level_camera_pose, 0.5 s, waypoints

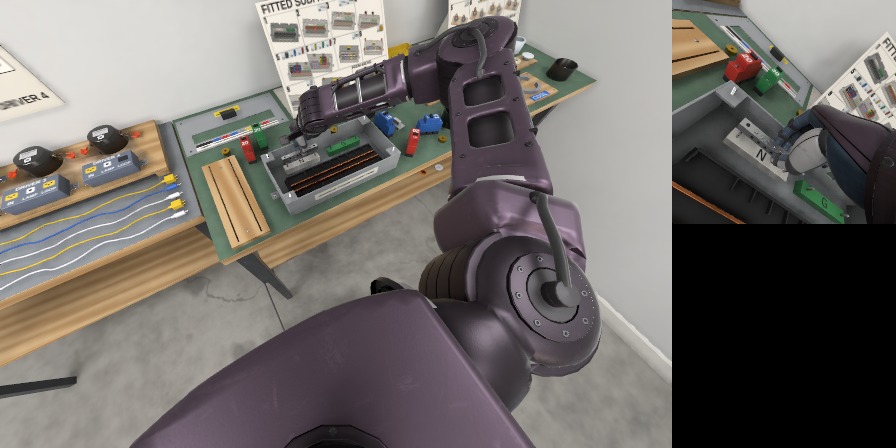R -97 462 483, 0 100 0, -49 0 87, 8, tips 13 29 104, 20 50 105, 5 49 105, -8 35 48, -18 34 43. Base. Camera 1375, 0 88 47, 100 0 0
R476615371500600500451500587008t500500500i500500500m500500500r500500500l500500500 B500500500

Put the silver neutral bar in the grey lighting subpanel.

R476617371499600500450500587000t501510497i499495499m500495498
